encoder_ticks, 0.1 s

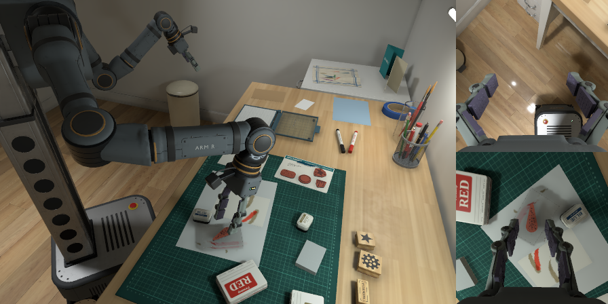R joints -1 68 80 62 -104 159, 336 -589 67, -33 -7 -94, -19 98 0, 44. L joints 13 1 117 1 -99 0, 549 217 130, 50 0 -87, 0 -100 0, 106. Torso joints 657. Camera 131 -1028 646, 34 72 -61, 91 -42 1
2038,2827,2960,2749,865,3857,44,2192,2055,3378,2056,918,2053,106,657

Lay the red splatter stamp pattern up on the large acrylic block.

1996,2947,3001,2883,874,3893,84,2192,2056,3378,2057,918,2053,106,657
